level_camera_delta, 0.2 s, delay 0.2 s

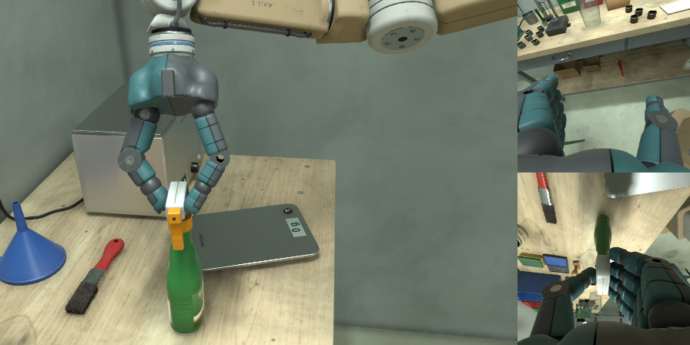R -110 359 605, 3 91 -42, 100 0 7, 18, tips 0 -25 180, 43 20 183, 14 20 183, -14 20 183, -43 20 183. L 431 459 -78, -79 61 6, 20 17 97, 156, tips 0 97 180, 43 -93 183, 14 -93 183, -14 -93 183, -43 -93 183. Camera 573, 0 48 88, 100 1 0

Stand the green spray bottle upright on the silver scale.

R507456521500497498485t500519493i500491497m500492497r500492497l500492497 L500500500500500500500
